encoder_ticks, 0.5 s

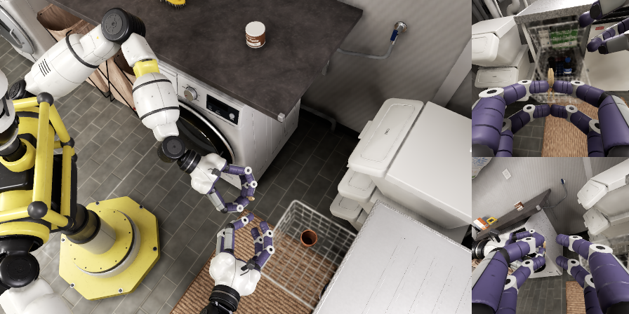R joints 47 58 -20 104 111 -58 83, 796 -349 455, 47 83 -29, 70 -55 -45, 26, tips 29 -26 235, 29 26 235, -29 26 235, -29 -26 234. L joints 121 7 -116 102 -135 42 -8, 810 -212 356, 68 -50 -53, -66 -73 -16, 7, tips 29 17 211, 29 -15 211, -29 -11 209, -29 11 210. Torso joints 329. Camera 768 -734 1644, 2 48 -88, 98 -19 -8
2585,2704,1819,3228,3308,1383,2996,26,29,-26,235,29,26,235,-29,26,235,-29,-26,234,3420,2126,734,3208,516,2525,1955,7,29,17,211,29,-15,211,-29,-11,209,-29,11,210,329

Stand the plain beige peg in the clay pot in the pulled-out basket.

2583,2704,1820,3229,3308,1384,2995,26,29,-25,235,29,26,235,-29,26,235,-29,-26,235,3399,2054,755,3169,477,2554,1976,0,29,14,209,29,-11,208,-29,-8,208,-29,9,208,329
